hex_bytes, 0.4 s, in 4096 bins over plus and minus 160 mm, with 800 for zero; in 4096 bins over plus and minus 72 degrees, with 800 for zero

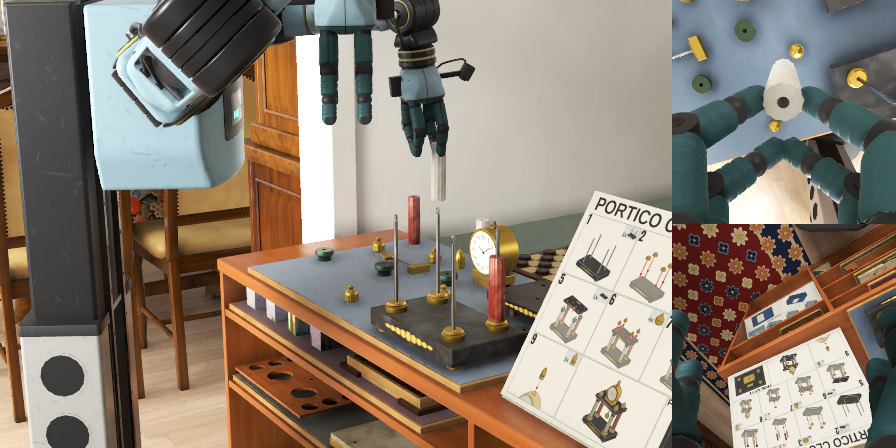R 8 179 1233, 0 100 0, 1 0 100, 112, tips 19 -66 131, 19 66 131, -19 66 131, -19 -66 131. L 140 335 1787, 11 99 2, 19 0 -98, 15, tips 18 15 130, 19 -16 131, -19 -5 127, -19 5 127. Base. Camera 603, -1 25 97, 100 2 0

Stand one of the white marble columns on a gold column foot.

7FF7FB8018008008000008008008008008008008008008008008008006FFC5A6948078057DDFFF80081A8068007E08138007D882180081C815800800800
